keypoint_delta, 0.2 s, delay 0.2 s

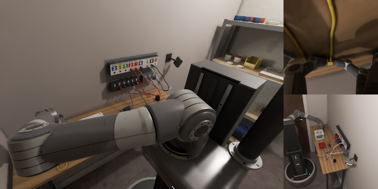R -453 735 619, -10 88 47, -100 -8 -5, 21, tips 0 -23 157, 30 124 157, 0 21 160, -30 123 159. Base. Camera 1562, 4 55 84, 100 -7 0

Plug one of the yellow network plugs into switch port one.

R500503499487500500511501501t500506501i500500500m500496501r500503498 B500500500
